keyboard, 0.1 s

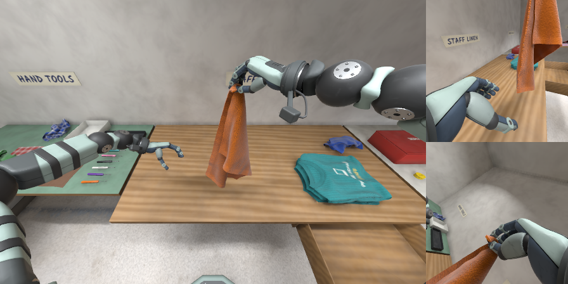R 59 145 359, -52 71 48, -52 -71 48, 0, tips 15 39 102, 22 48 105, 3 48 105, -10 44 102. L -159 456 386, 56 73 -40, -63 6 -77, 65, tips 13 0 104, 18 -78 106, 3 -78 105, -11 -79 102. Base. Head 0 42. Camera 1537, 0 67 74, 100 0 0

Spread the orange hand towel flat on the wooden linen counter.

L> d12 r1 w7 k2 l2 x1 thumb 0 -1 0 index 0 1 0 ring 0 1 0
